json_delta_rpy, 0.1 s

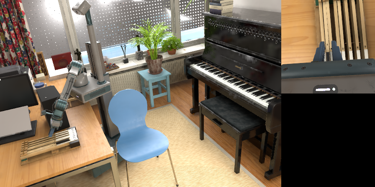R 569 507 139, 50 -18 -84, -33 -94 0, 16. Base. Camera 899 2006 1039, -54 -72 -44, -76 64 -12

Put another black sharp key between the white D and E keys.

{"base": {"forward": -16.0, "left": 0.0, "turn_left": -0.1}}
